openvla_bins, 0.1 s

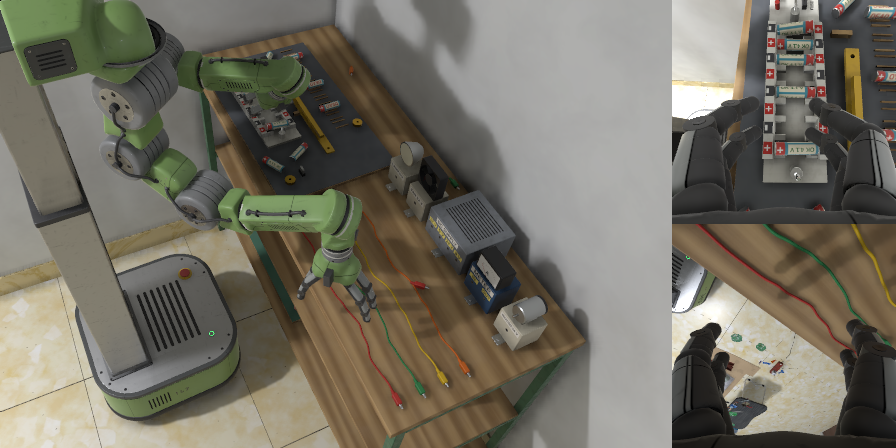R 2 157 1298, 0 69 72, 92 28 -26, 126, tips 18 -74 147, 18 74 147, -18 74 147, -18 -74 147. L -191 -322 1659, -34 5 94, 88 -33 34, 51, tips 18 33 147, 18 -34 146, -18 -33 146, -18 33 146. Base. Camera 1206, 6 -62 -78

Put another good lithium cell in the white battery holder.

128 128 128 128 128 128 255 128 128 128 128 128 128 128 128 128 128 128 128 129 133 129 128 128 128 85 128 127 128 128 129 128 128 129 128 128 127 128 128 128 128
